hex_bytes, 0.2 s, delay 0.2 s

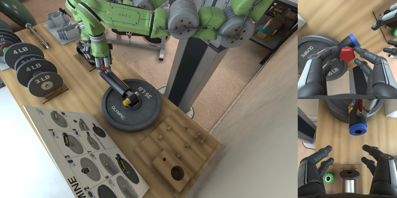R -229 559 615, 32 85 -42, -70 -9 -71, 76, tips 18 -46 147, 18 46 147, -18 46 147, -18 -46 147. L -171 513 503, 2 100 1, -9 -1 100, 38, tips 18 26 146, 18 -28 146, -18 -28 146, -18 27 147. Base. Camera 653, 6 84 53, 100 -7 0

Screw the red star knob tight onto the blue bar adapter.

80080080080080080064F8008008008008008008008008008008008007FE7FE7FD7FA7F8763CF98007D380080082F8008008288008007CD800800800800
